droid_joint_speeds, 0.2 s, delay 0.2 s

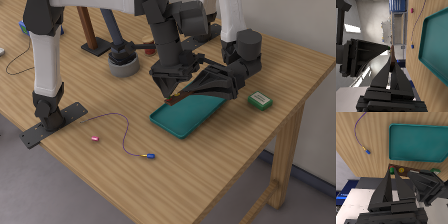R joints 43 17 81 72 99 21, 326 -71 934, 24 -1 -97, -35 93 -9, 12. L joints 24 29 130 -66 20 74, 341 -14 912, -7 -100 -2, 24 0 -97, 7. Camera 902 -471 1533, -60 41 -69, 64 76 -10

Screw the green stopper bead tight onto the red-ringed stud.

[-0.15, -0.30, 0.39, -0.09, -0.02, 2.06, 0.87, 0.00, 0.00, 0.00, 0.00, 0.00, 0.00, 1.00]
